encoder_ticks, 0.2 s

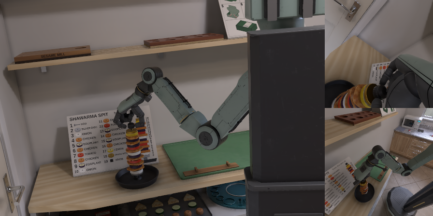R joints -60 33 103 10 -99 -29, 364 567 1130, 19 -1 -98, 0 100 -1, 20, tips 22 29 129, 23 84 130, 8 52 87, -13 49 77. Torso joints 748. Base. Camera -1034 226 1617, 95 13 -28, 11 -99 -9
1369,2420,3224,2162,920,1720,20,22,29,129,23,84,130,8,52,87,-13,49,77,748,0,0,2048

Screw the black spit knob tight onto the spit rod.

1421,2456,3151,2346,885,1501,20,22,29,129,23,84,130,8,53,89,-13,48,79,748,0,0,2048
